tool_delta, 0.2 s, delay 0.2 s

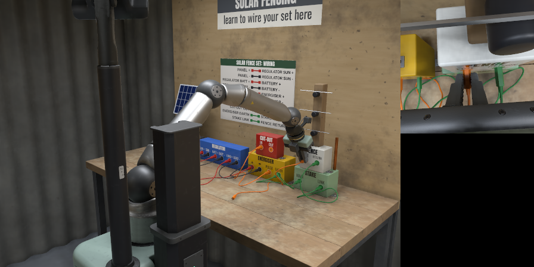R 424 481 1475, 35 87 33, 69 0 -73, 12. Base. Camera 630, 0 24 97, 100 1 0

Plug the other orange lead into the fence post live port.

R501500500500501500513 B500500500
